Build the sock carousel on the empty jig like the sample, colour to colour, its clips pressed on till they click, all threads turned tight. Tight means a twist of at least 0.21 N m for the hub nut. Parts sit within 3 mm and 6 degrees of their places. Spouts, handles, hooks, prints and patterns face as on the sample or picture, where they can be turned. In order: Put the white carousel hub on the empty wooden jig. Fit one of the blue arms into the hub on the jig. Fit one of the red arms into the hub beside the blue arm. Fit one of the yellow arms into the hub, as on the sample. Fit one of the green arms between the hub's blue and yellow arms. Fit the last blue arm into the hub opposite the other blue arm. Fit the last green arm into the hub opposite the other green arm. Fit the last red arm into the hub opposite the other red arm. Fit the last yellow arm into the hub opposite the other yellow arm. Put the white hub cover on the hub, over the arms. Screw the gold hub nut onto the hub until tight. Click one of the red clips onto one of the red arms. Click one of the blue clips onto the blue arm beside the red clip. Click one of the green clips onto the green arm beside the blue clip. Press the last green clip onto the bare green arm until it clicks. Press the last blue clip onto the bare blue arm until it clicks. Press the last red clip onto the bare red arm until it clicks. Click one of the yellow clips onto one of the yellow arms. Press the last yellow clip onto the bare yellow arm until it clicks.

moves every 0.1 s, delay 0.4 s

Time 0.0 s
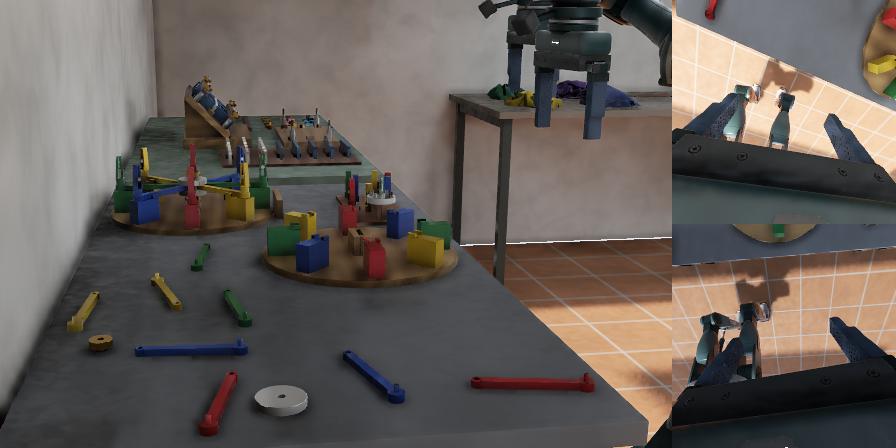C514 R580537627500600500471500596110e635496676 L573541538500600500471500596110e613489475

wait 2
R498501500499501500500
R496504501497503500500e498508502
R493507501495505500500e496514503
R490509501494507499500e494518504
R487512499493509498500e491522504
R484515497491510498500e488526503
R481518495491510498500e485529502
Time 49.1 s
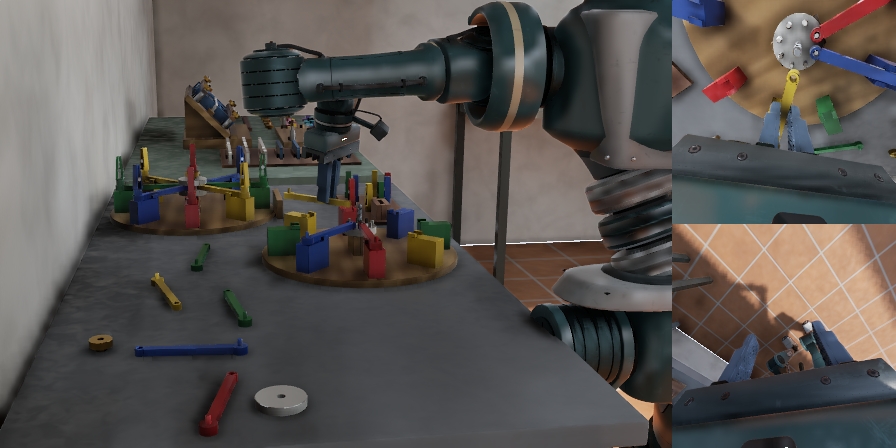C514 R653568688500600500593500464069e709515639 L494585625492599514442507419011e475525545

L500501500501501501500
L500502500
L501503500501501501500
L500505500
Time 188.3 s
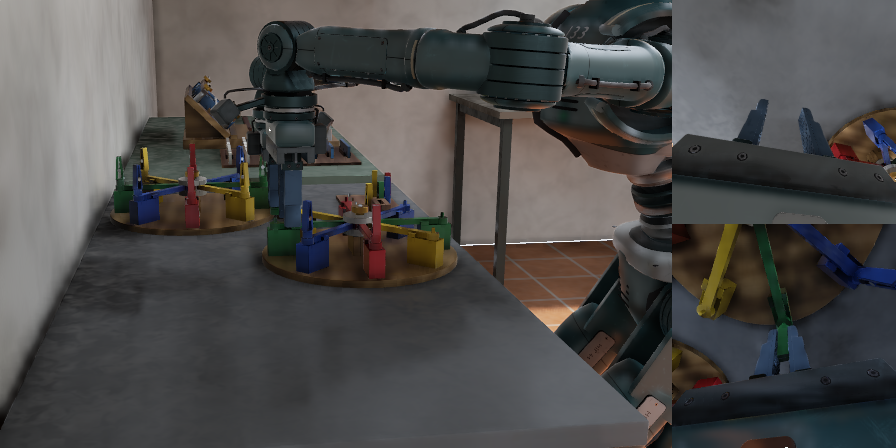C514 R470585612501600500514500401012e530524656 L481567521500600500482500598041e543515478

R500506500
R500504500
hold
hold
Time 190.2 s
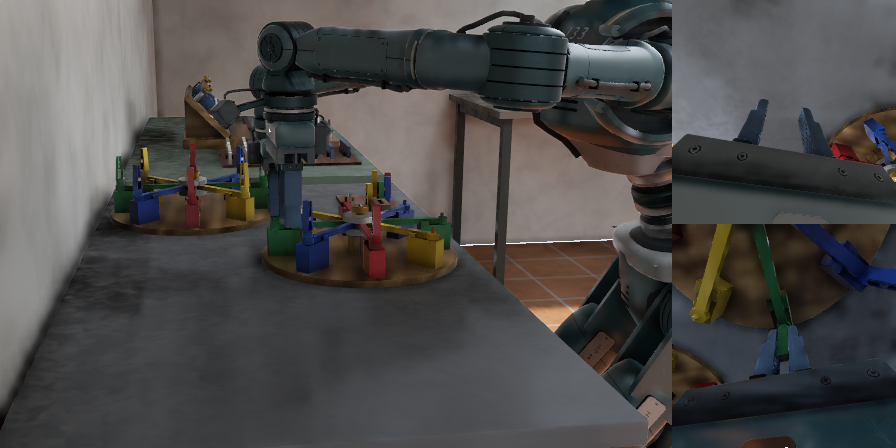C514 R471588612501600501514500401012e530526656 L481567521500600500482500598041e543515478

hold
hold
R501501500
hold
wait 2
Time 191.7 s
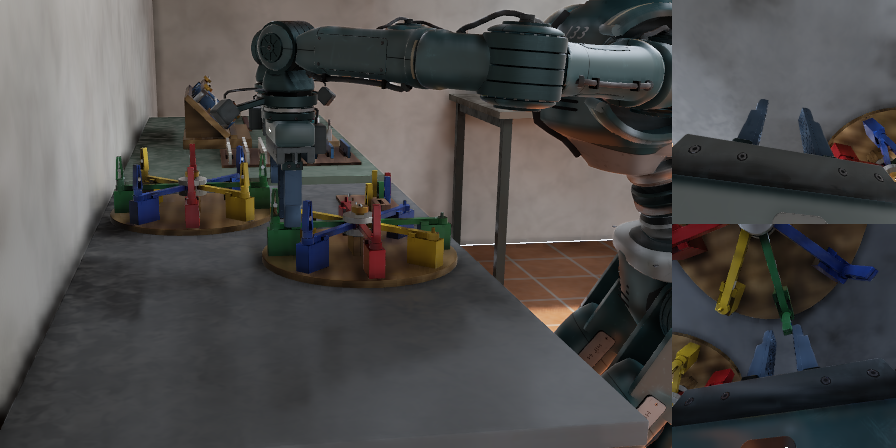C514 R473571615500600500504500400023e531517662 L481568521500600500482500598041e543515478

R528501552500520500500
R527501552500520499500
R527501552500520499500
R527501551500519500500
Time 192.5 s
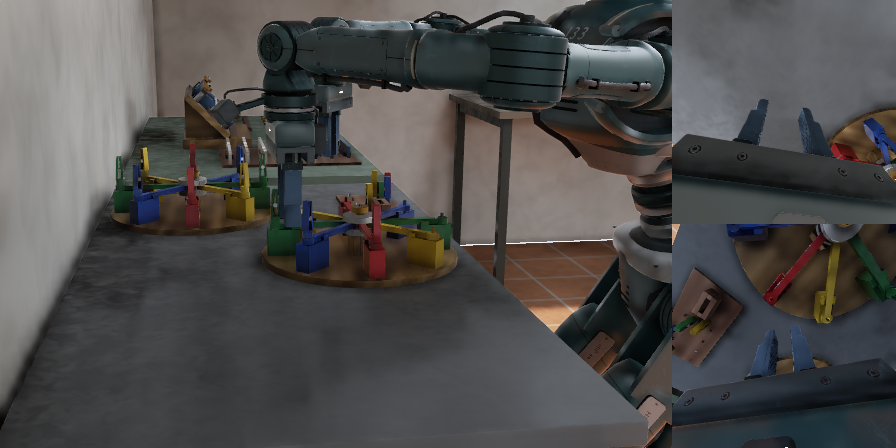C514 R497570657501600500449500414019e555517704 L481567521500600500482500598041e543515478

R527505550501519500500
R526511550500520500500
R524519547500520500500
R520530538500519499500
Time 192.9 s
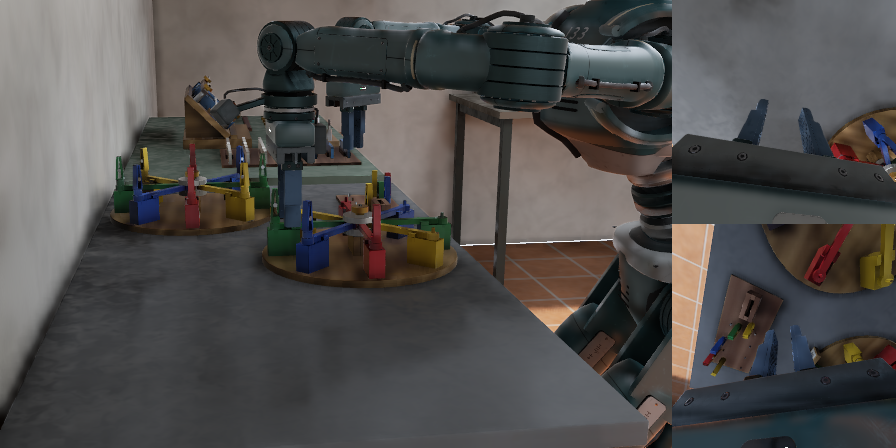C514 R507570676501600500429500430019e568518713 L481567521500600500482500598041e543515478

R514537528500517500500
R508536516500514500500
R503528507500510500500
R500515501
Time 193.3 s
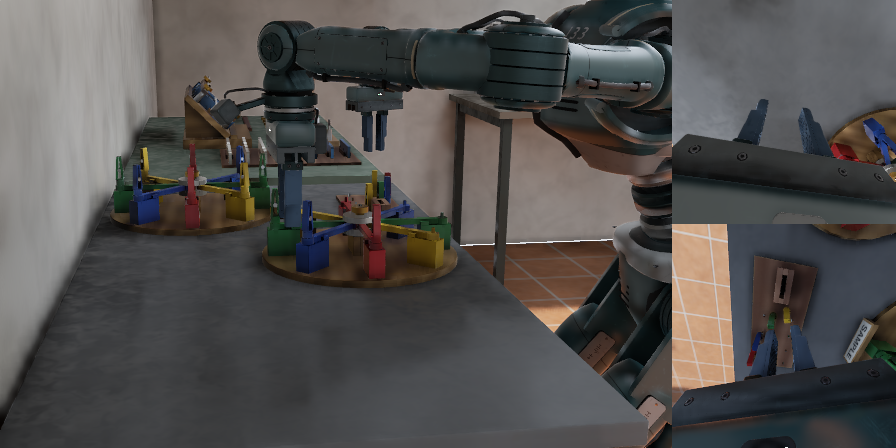C514 R520577697501600500410501456019e589521722 L481567521500600500482500598041e543515478

R500505500
hold
hold
R500506499
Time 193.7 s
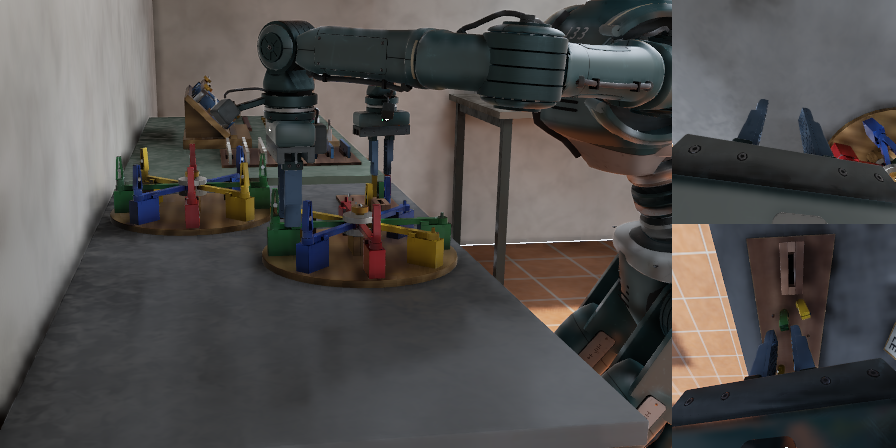C514 R522589702501600500405501470019e592523722 L481567521500600500482500598041e543515478

R500512498
R500518499500499500500
R500519500
R500516500
R500512499e497499500
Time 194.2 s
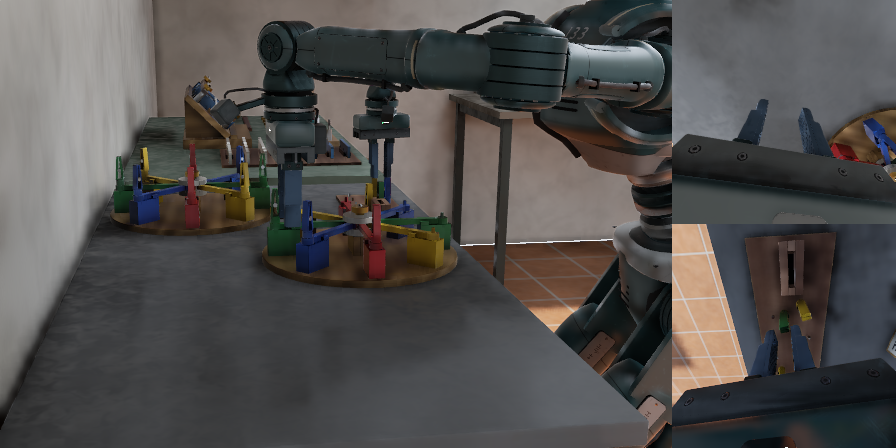C514 R522591701501600500405501469019e592524722 L481567521500600500482500598041e543515478

R500506500
hold
hold
R500500500500500500481
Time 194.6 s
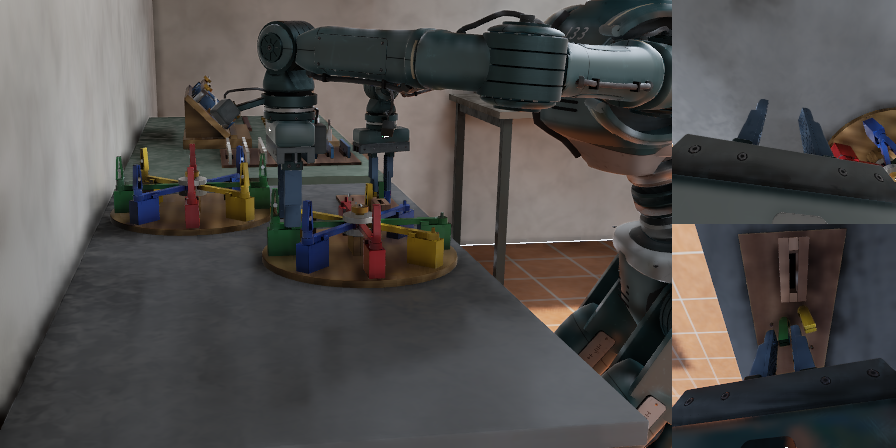C514 R522598701501600500405501469019e591525722 L481567521500600500482500598041e543515478

hold
hold
hold
hold
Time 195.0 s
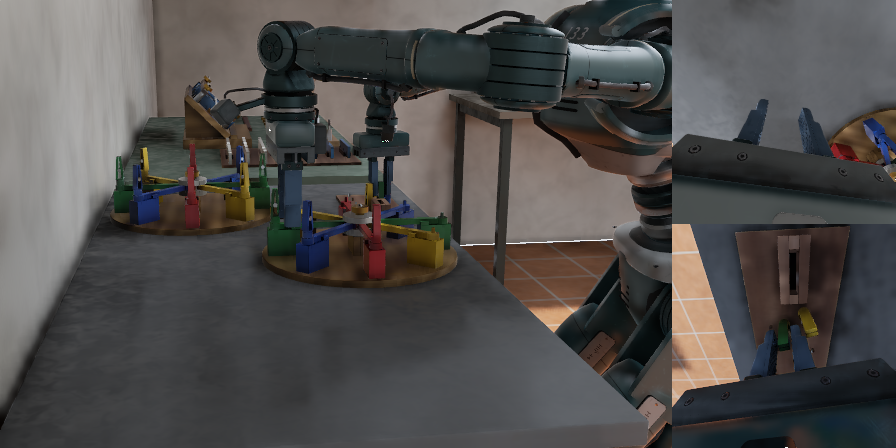C514 R522599701501600500405501469019e591524722 L481567521500600500482500598041e543515478

hold
R500491500500498500500
R501480500500496500500
R501468499500491500500
R502462496500486500500
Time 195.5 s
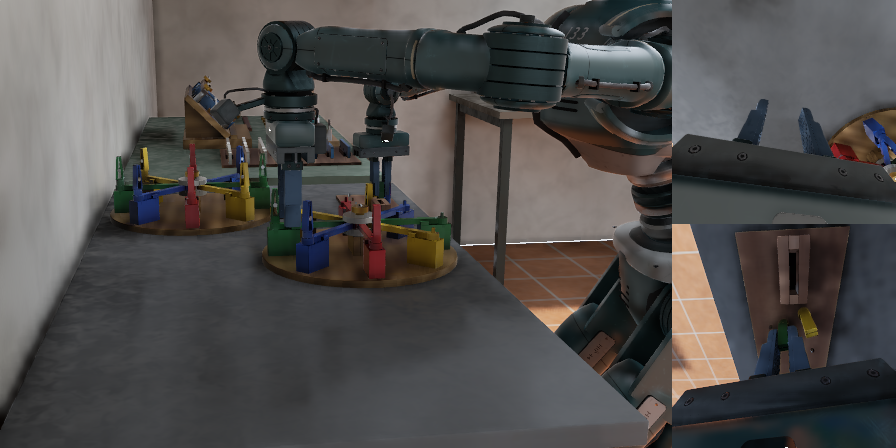C514 R522599701501600500405501469012e591524722 L481567521500600500482500598041e543515478

R504462487501482500500
R508467476501481500500
R511476467500481499500
R512484462500482499500
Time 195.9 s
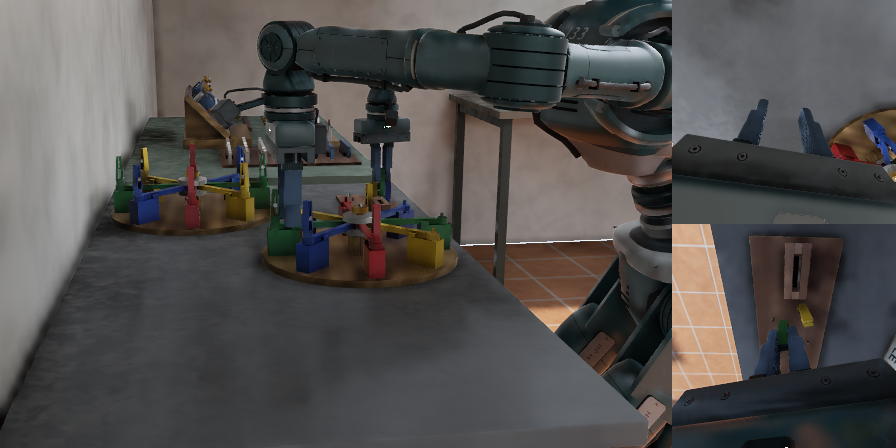C514 R522587700501600500410501457012e593523722 L481567521500600500482500598041e543515478

R512492458500482500500
R512497457500481500500
R513500457499481499500e484496495
R513500457499482499500e480496494
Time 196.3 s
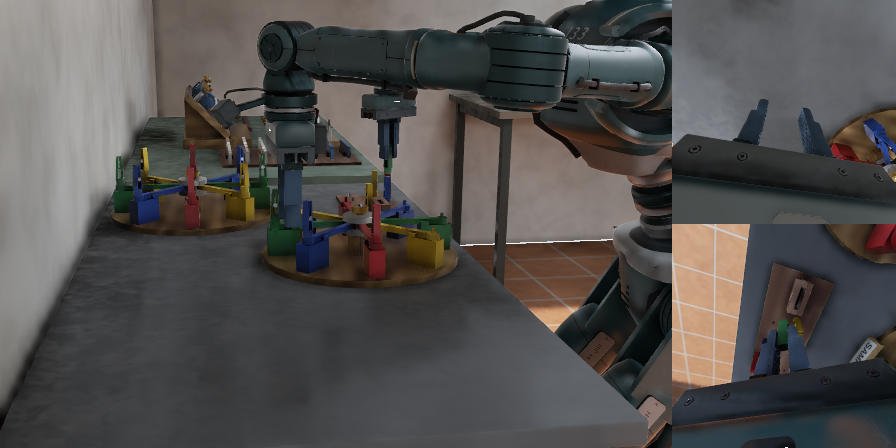C514 R526576688501600501424501435012e591521722 L481567521500600500482500598041e543515478

R513500457499482500500e478495492
R513501457500482500500e474497490
R512500457500482500500e469498486
R512500456500481500500
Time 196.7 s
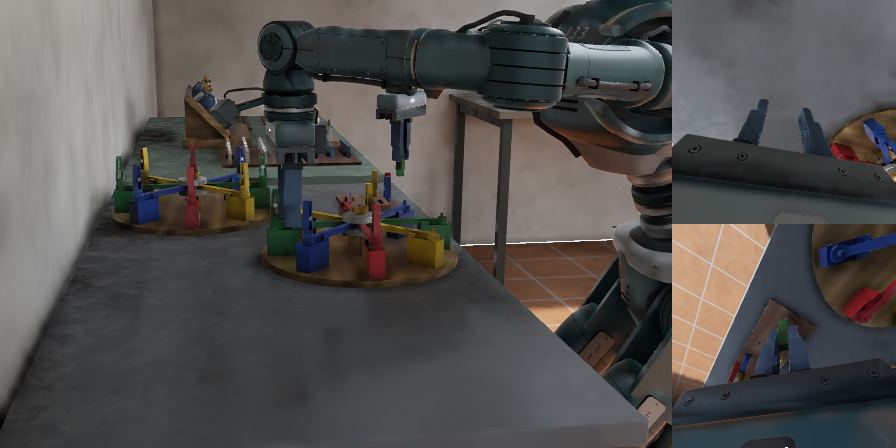C514 R530575669501600500445501417012e584520720 L481567521500600500482500598041e543515478

R512500456499481500500
R513501457499482499500
R513501457499482499500
R513501457499481500500
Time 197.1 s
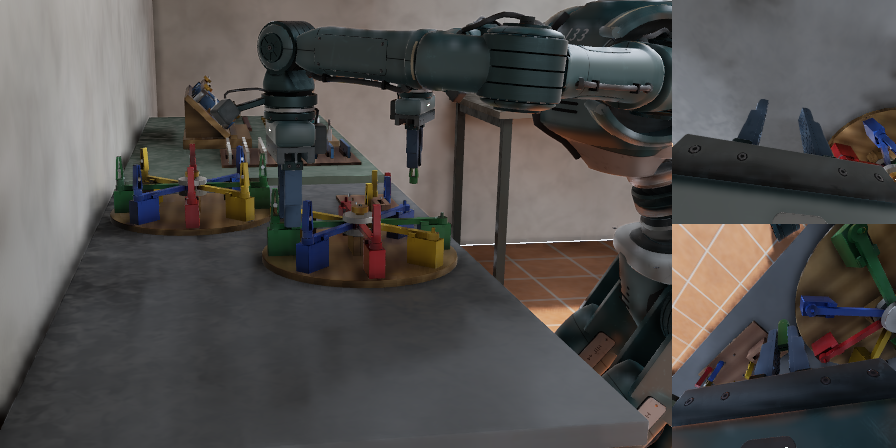C514 R535575651501600501469501405012e572519715 L481567521500600500482500598041e543515478

R512502458499482500500
R510504462500484500500e468498467
R507509474500488500500
R503512487499494500500
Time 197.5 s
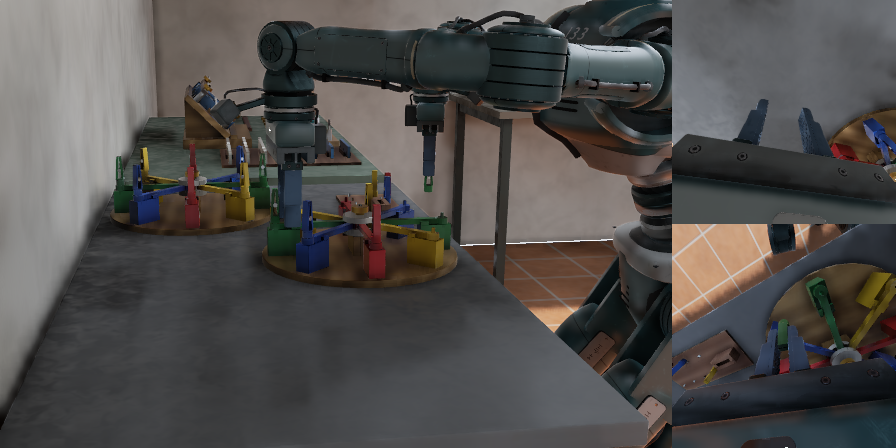C514 R540575632501600500496500400012e556519705 L481567521500600500482500598041e543516478

R501509496499498500500
hold
R500500500
hold
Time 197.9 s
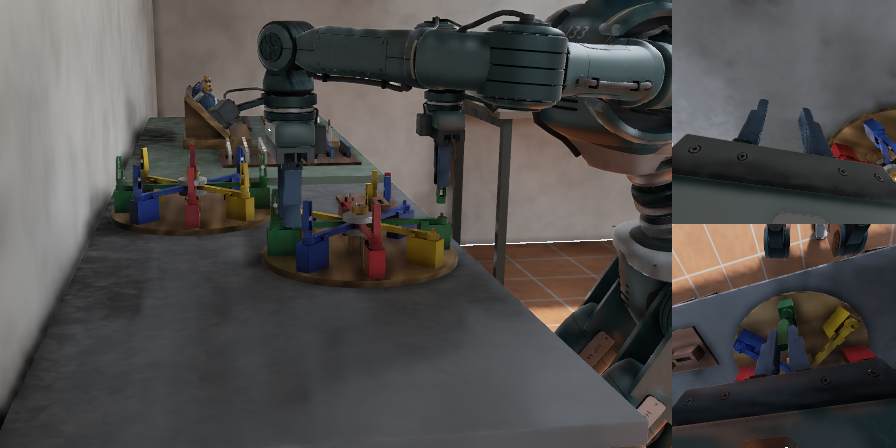C514 R543578621502600500513500401012e547519696 L481568521500600500482500598041e543515478

hold
R500503500
R501505499
R501507499
R500507500
R500507500
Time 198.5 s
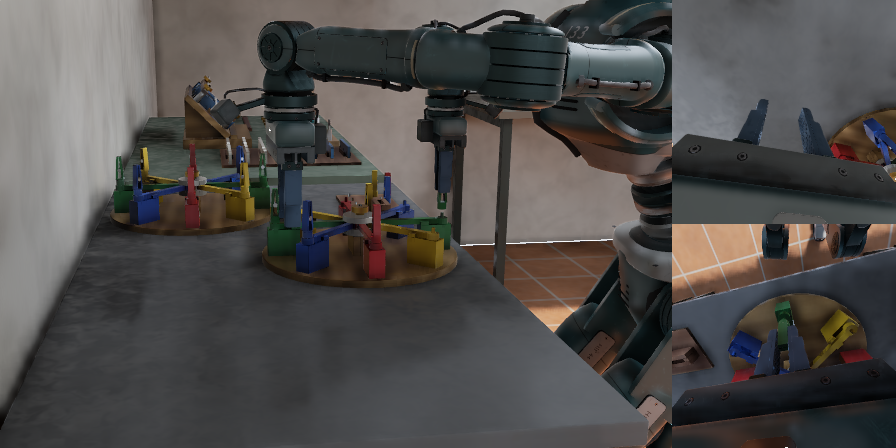C514 R543580620501600499513499401012e547520695 L481567521500600500482500598041e543515478

R500506500
hold
hold
R500505500
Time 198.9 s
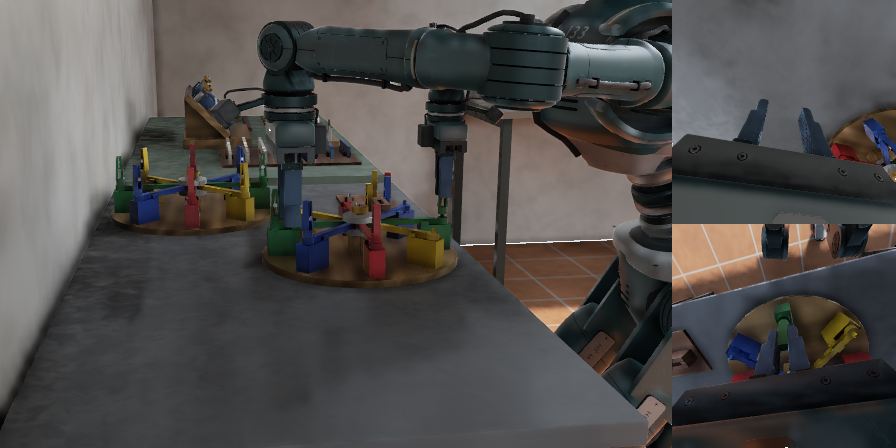C514 R543582620501600500513499401012e546522695 L481567521500600500482500598041e543515478

R500507500
R500509500
R500510500
hold
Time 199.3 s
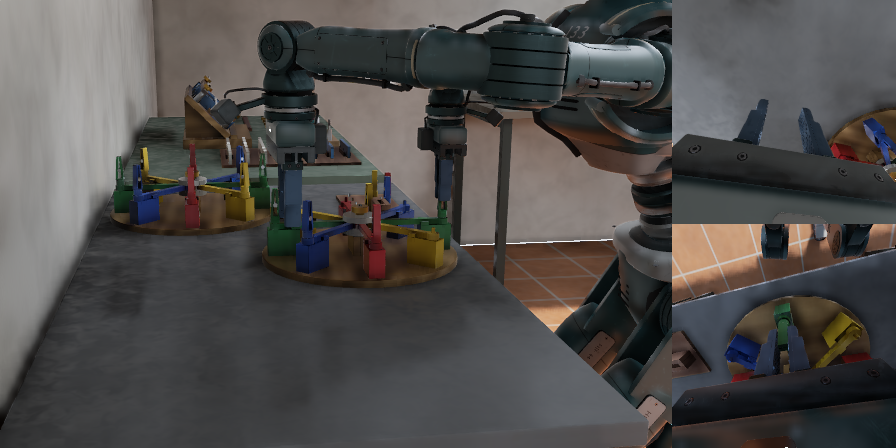C514 R543583620501600500513499401012e546522695 L481567521500600500482500598041e543515478

hold
R500506500
R500502500
R500500500
R500498500
hold
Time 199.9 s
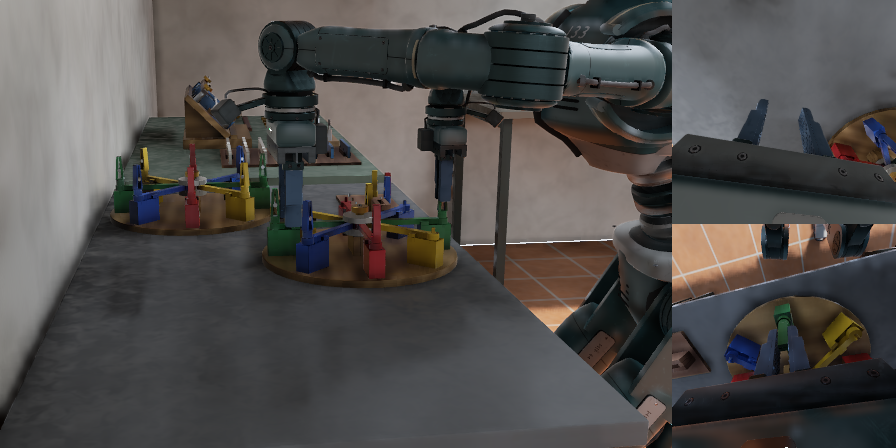C514 R543583620501600500513499401012e546523695 L481568521500600500482500598041e543515478

hold
hold
R500500500
R500501500500500501511
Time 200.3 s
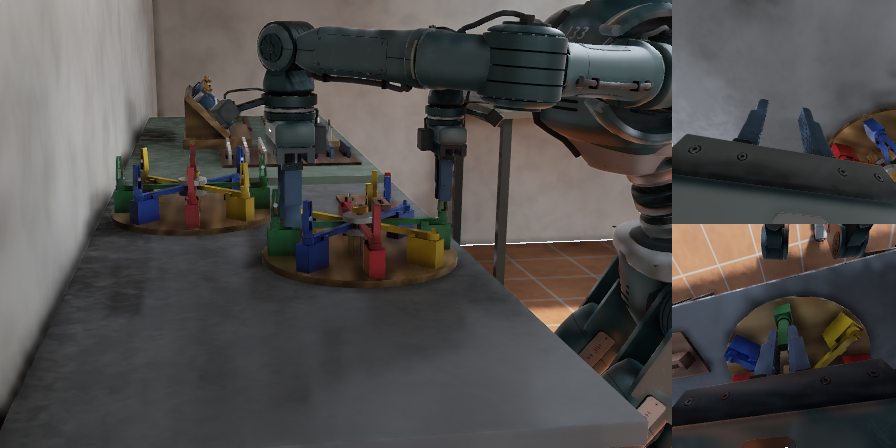C514 R543583620502600499513499401012e546523695 L481567521500600500482500598041e543515478

hold
hold
hold
hold
hold
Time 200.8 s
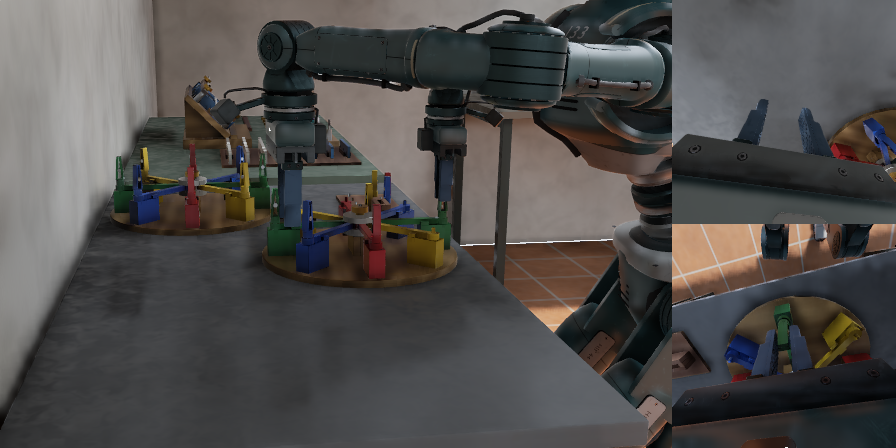C514 R543583620501600499513499401023e546523695 L481567521500600500482500598041e543515478

R500490500
R500478501500499500500
R500464505500496500500
R499458511500493500500
R495467527500488500500
R492481543501483499500e536494536
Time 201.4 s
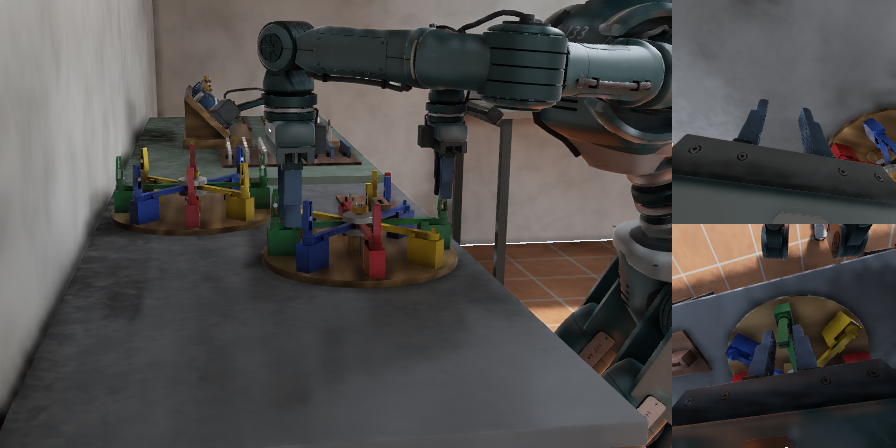C514 R543579620501600499514499401023e547520695 L481567521500600500482500598041e543515478

R490493553501481499500e545500539
R489497555501481500500
R489500554500481500500
R489500554500480499500
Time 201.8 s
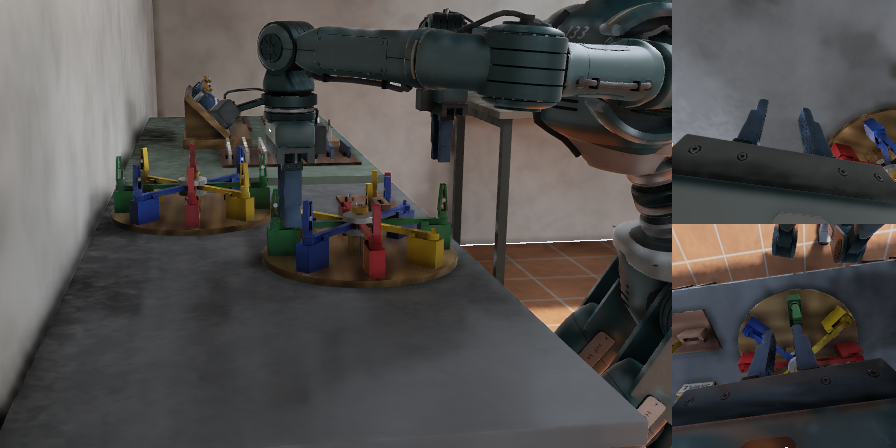C514 R541566631501600499530499405023e556515704 L481568521500600500482500598041e543515478

R489500554501480499500
R489500554501480500500
R490500554501481500500
R489500554500481500500
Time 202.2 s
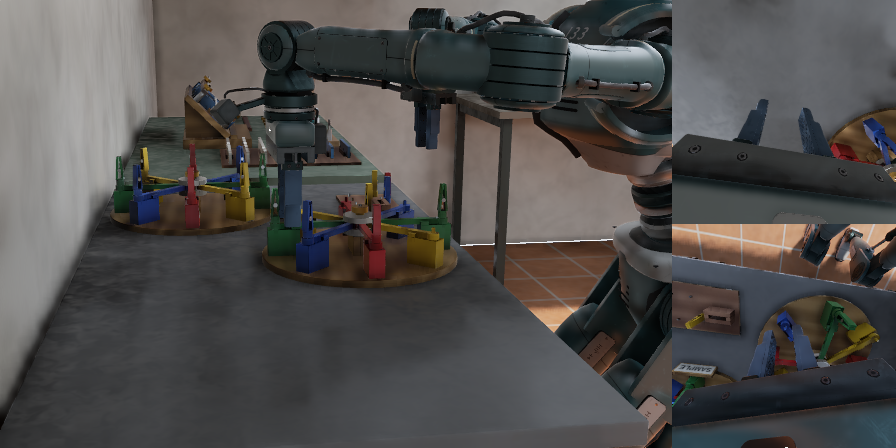C514 R538565651501600499551498414023e571516715 L481567521500600500482500598041e543515478

R489500553500480500500
R489502554500480500500
R489506553501480500500
R489511552500480500500
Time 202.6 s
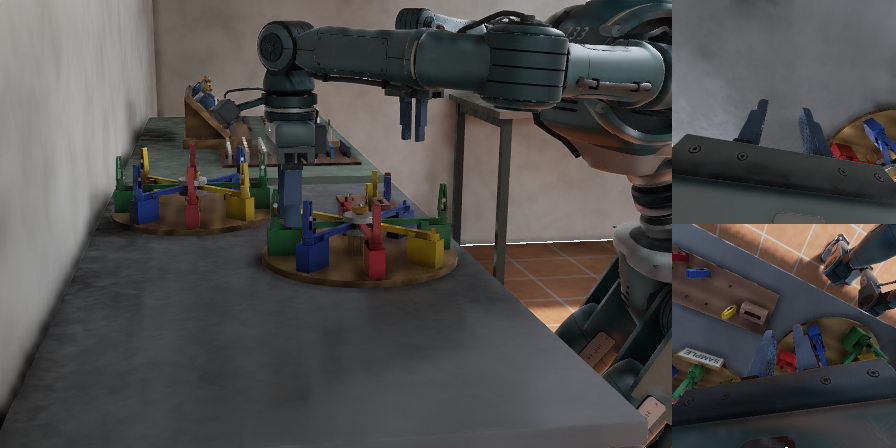C514 R534565674501600500573499431023e589519721 L481567521500600500482500598041e543515478

R489520549500481500500
R489528544500481501500
R492537533501481501500
R494542523501482501500
